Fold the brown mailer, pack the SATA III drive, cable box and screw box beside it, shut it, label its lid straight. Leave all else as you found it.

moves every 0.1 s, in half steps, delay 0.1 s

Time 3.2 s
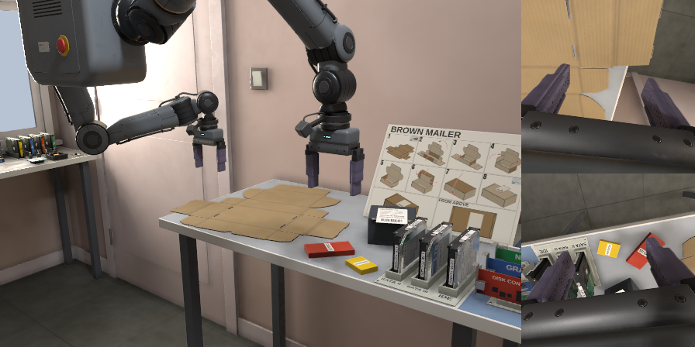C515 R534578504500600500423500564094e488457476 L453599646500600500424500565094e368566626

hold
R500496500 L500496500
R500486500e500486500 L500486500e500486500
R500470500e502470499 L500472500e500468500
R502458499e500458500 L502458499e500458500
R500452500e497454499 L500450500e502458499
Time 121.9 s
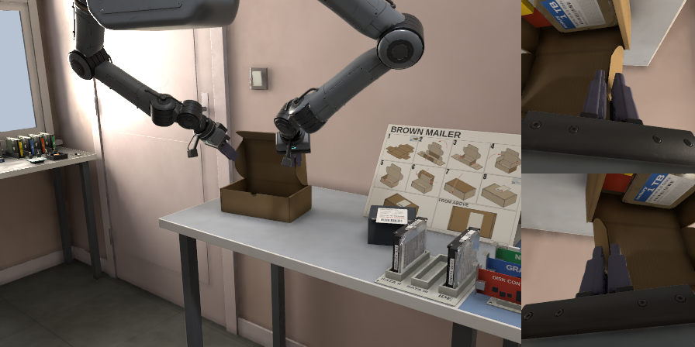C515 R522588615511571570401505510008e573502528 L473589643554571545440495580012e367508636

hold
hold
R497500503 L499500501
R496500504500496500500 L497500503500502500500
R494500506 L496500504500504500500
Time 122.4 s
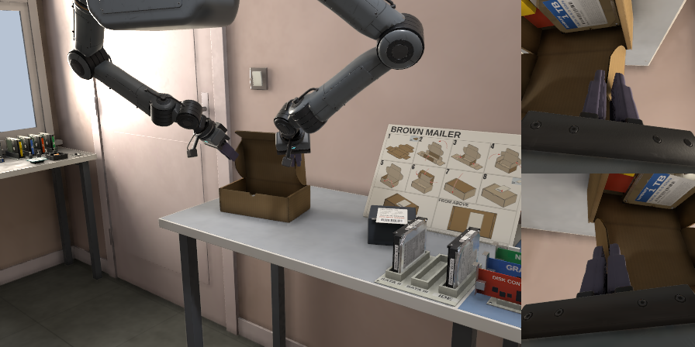C515 R521588616510571570401505509007e573503528 L473589643555571545441495581012e367508637

R493500504501496501500
R490506499502496504500 L497508494497504497500
R487516490502494507500 L497516483494506494497
R483526483503492511500 L492526476490508493500
R483532478503490514500 L492532470488510492500
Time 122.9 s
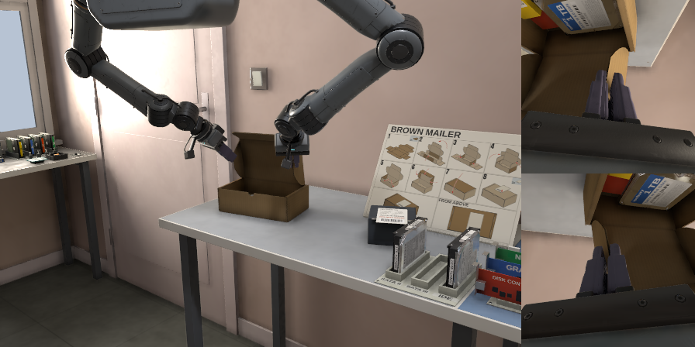C515 R519591615504569572400500505009e573503527 L471591642559570541444499583008e364507636

R485536478502488516500 L492534473488512489500
R487538479502488516500 L492536473488512489500
R490538479502488516500 L490536476487512490500
R491538478500488514500 L490536479487514490500
R494538480500488514500e500500503 L488536483486514489500
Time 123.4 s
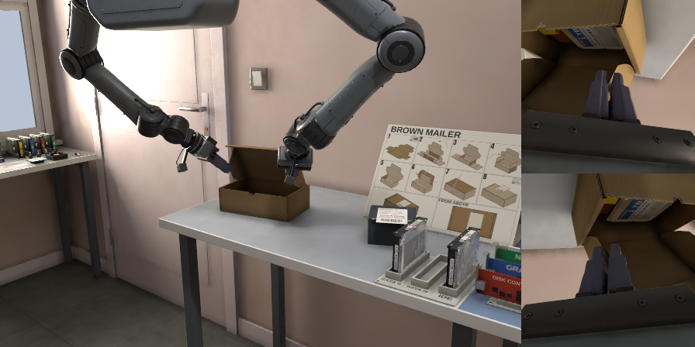C515 R517598610491566575401489498009e572504523 L468599637568566532450510586008e362508634

R495534485500488514500 L490532488486512492500
R497522489499492510500 L496520490490508496500
hold
hold
hold
L500500497500500500500
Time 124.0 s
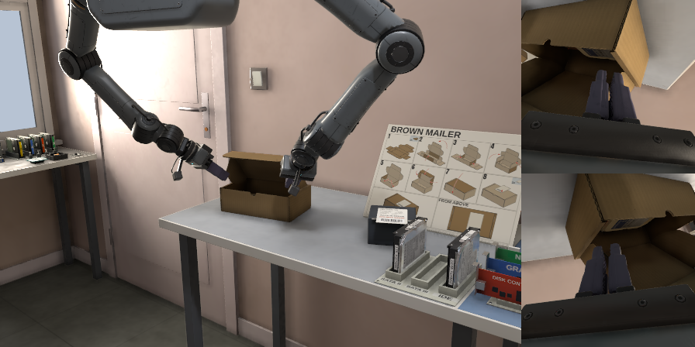C515 R517603608483563576402482493009e571505523 L467603636573564524455518588008e361508633

hold
R498506496 L500500500
hold
L500500500500502500512
hold
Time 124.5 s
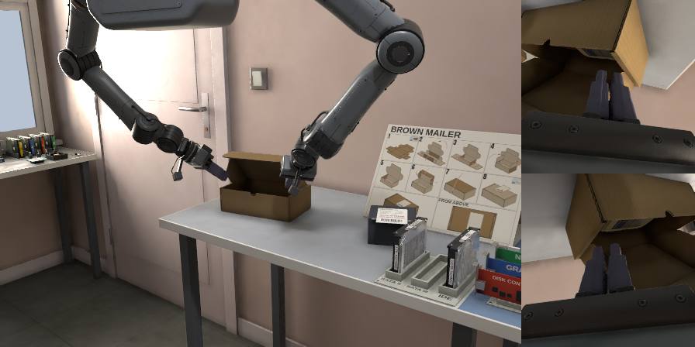C515 R517603607483563576402482493009e572505523 L467604636573564525455517587008e361509633

hold
hold
L500500500
hold
L497500500500500500537
L476494502497508503500
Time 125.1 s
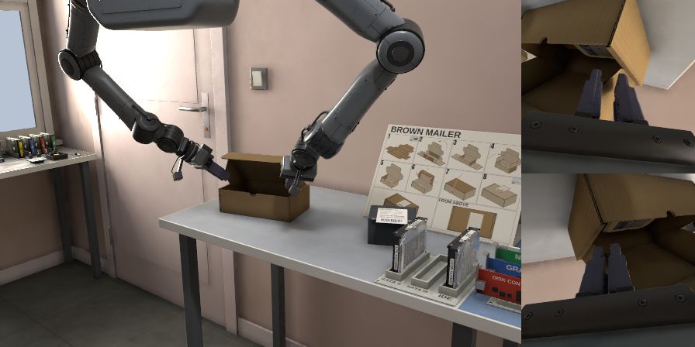C515 R517603607482564575402481493009e572505523 L467603635573564525455517588020e361508633

L448486503499514507500
R497502500499498501500 L445472508503520511500
L462462505506526517500
L483452506507528518500
L493448504507530518500
